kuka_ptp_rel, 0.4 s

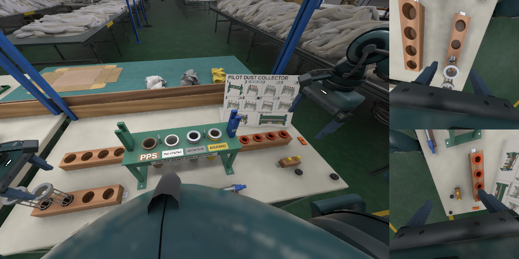R joints 89 89 -75 118 -83 102 -60, 338 -408 329, -1 0 -100, 100 0 -1, 110. L joints 119 95 -122 122 -94 88 -62, 321 415 233, 0 -1 -100, -100 0 0, 76. Torso joints 432. Base. Head -10 48. Camera 107 -13 617, 66 -11 -75, -17 -99 0

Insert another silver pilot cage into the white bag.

L: PTP_REL {A1 -2.03, A2 2.85, A3 0.70, A4 -5.12, A5 -1.43, A6 -1.21, A7 -7.60}
